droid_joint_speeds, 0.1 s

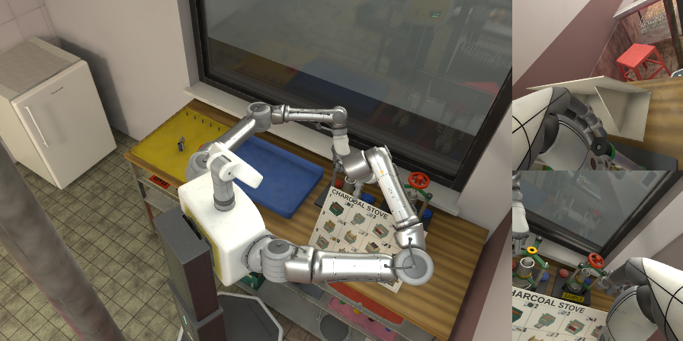R joints 82 66 -40 116 -103 101 -117, 534 -176 1254, 0 0 -100, 100 0 0, 104, tips 9 -10 133, 25 112 135, 6 113 135, -11 113 131. L joints 79 40 -64 70 120 -81 -73, 695 105 1034, 2 -1 -100, 43 90 0, 21, tips 16 -33 133, 25 -70 134, 7 -70 135, -11 -47 60. Torso joints 772. Base. Camera -335 -732 2407, 39 55 -74, 81 -58 -1

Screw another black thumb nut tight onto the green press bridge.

[0.01, 0.00, 0.00, -0.01, 0.01, 0.01, 0.00, 0.00, 0.000, 0.000, 0.000, 0.000, 0.000, 0.000, 0.000, 0.000, 0.000, 0.000, 0.000, 0.000, 0.22, -0.56, -0.01, -0.92, -0.11, -1.05, -1.40, 0.93, -0.005, 0.043, 0.010, 0.000, 0.000, 0.000, 0.000, 0.000, 0.000, 0.000, 0.000, 0.000, -0.006, 0.000, 0.000, 0.00]
